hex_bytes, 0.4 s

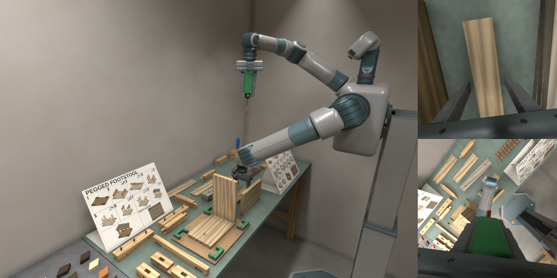R 202 155 1247, 1 100 1, 100 -1 -4, 42. L 213 809 1356, 0 100 0, -81 0 59, 77. Base. Camera 823, 0 31 95, 100 -1 0

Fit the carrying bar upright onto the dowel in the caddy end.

800800800800800800C0E8048037FA8097FC7F7A78800800800
